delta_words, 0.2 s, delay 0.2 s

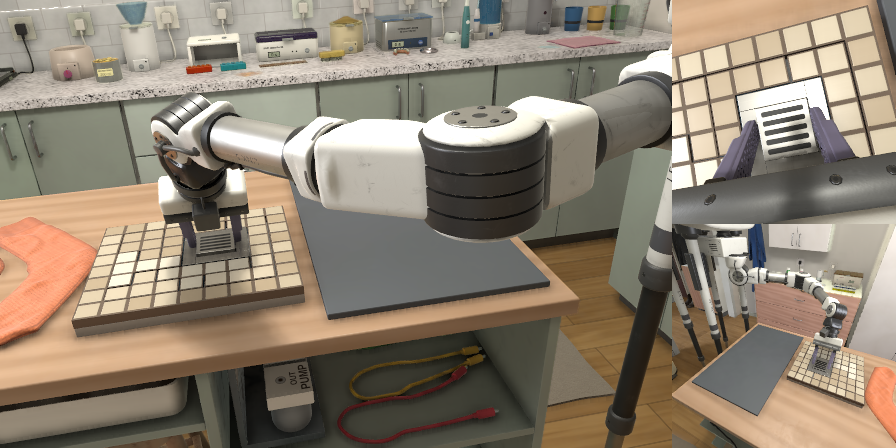R -200 383 736, -9 87 48, 98 0 19, 55. Base. Camera 426, -2 45 89, 100 5 0

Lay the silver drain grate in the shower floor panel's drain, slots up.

R right 0 open 15 B500500500
